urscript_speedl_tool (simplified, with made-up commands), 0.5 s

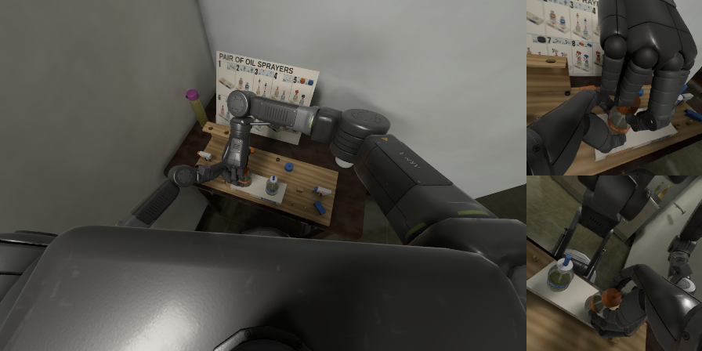R -70 546 288, 0 100 0, -28 0 -96, 41, tips 14 19 124, 24 75 126, 6 74 125, -10 40 66, -21 39 59. L -75 616 290, 71 66 -24, -32 0 -95, 40, tips 15 -18 125, 24 -72 126, 7 -72 126, -10 -43 56, -22 -42 51. Base. Head 4 64. Camera 1427, 0 90 44, 100 0 0

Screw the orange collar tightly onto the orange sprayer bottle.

right: speedl(in_tool([-0.001, 0.000, -0.001, -0.01, 0.00, -1.48]), a=5)
right: rq_move(174)
right: set_thumb([0.002, 0.010, -0.001])
right: set_index([-0.001, -0.009, -0.002])
right: set_middle([0.000, -0.006, 0.000])
right: set_ring([0.000, 0.000, 0.002])
right: set_little([0.000, 0.000, 0.002])
left: speedl(in_tool([0.000, 0.000, 0.000, 0.00, 0.00, 0.00]), a=5)
left: rq_move(188)
left: set_thumb([0.000, 0.000, 0.000])
left: set_index([0.000, 0.000, 0.000])
left: set_middle([0.000, 0.000, 0.000])
left: set_ring([0.000, 0.000, 0.000])
left: set_little([0.000, 0.000, 0.000])
set_base([0.000, 0.000, 0.000])
set_head([0.00, 0.00])
